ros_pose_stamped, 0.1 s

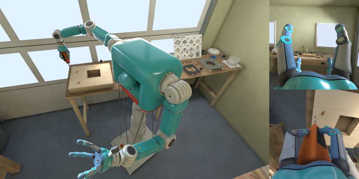R 322 -744 256, 3 -1 -100, -51 86 -2, 35, tips 0 -24 122, 25 0 121, 0 25 121, -23 0 122. L 515 279 419, 83 -24 51, -55 -52 65, 126, tips 0 73 123, 73 0 123, 0 -73 123, -73 0 123. Base. Camera 443 494 910, -44 -56 -70, -81 59 3
right_pose: {position: {x: 0.3220, y: -0.7442, z: 0.2563}, orientation: {x: -0.264, y: 0.964, z: -0.008, w: 0.013}}
right_gripper: {position: 0.0348}
right_thumb: {thumb_x: 0.0000, thumb_y: -0.0237, thumb_z: 0.1217}
right_index: {index_x: 0.0249, index_y: 0.0000, index_z: 0.1213}
right_middle: {middle_x: 0.0000, middle_y: 0.0245, middle_z: 0.1213}
right_ring: {ring_x: -0.0233, ring_y: 0.0000, ring_z: 0.1215}
left_pose: {position: {x: 0.5149, y: 0.2795, z: 0.4192}, orientation: {x: 0.474, y: 0.140, z: 0.733, w: 0.467}}
left_gripper: {position: 0.1261}
left_thumb: {thumb_x: 0.0000, thumb_y: 0.0727, thumb_z: 0.1231}
left_index: {index_x: 0.0728, index_y: 0.0000, index_z: 0.1231}
left_middle: {middle_x: 0.0000, middle_y: -0.0728, middle_z: 0.1231}
left_ring: {ring_x: -0.0728, ring_y: 0.0000, ring_z: 0.1231}
base: {forward: 0.0000, left: 0.0000, turn_left: 0.000}

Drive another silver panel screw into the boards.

right_pose: {position: {x: 0.3210, y: -0.7459, z: 0.2531}, orientation: {x: -0.264, y: 0.964, z: -0.008, w: 0.013}}
right_gripper: {position: 0.0200}
right_thumb: {thumb_x: 0.0000, thumb_y: 0.0063, thumb_z: 0.1026}
right_index: {index_x: -0.0170, index_y: 0.0000, index_z: 0.0874}
right_middle: {middle_x: 0.0010, middle_y: -0.0174, middle_z: 0.0883}
right_ring: {ring_x: 0.0167, ring_y: 0.0000, ring_z: 0.0915}
left_pose: {position: {x: 0.5148, y: 0.2796, z: 0.4193}, orientation: {x: 0.473, y: 0.140, z: 0.734, w: 0.467}}
base: {forward: -0.0001, left: 0.0000, turn_left: 0.000}
